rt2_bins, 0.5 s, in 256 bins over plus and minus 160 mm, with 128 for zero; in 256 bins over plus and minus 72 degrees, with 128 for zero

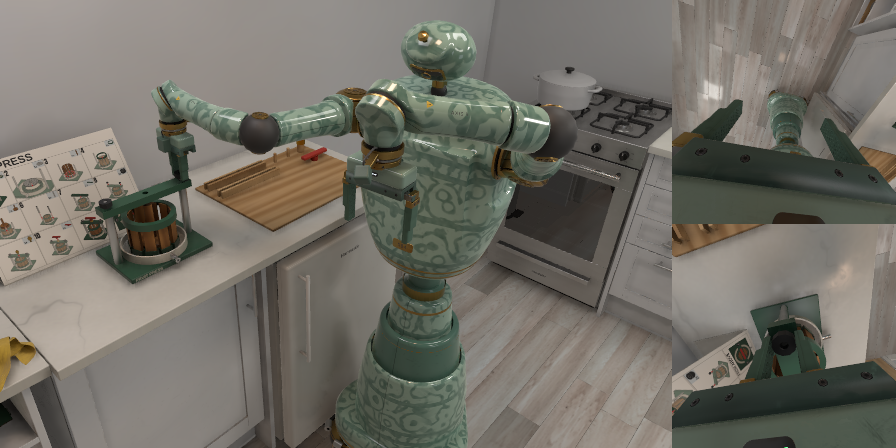R 380 -572 204, 0 0 -100, 10 99 0, 30. L 504 145 379, 0 0 -100, 0 -100 0, 110. Base. Camera 1223 599 894, -68 -52 -52, -61 79 2

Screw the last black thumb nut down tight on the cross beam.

0 128 127 128 128 127 31 208 128 128 128 128 128 128 0 128 128 128
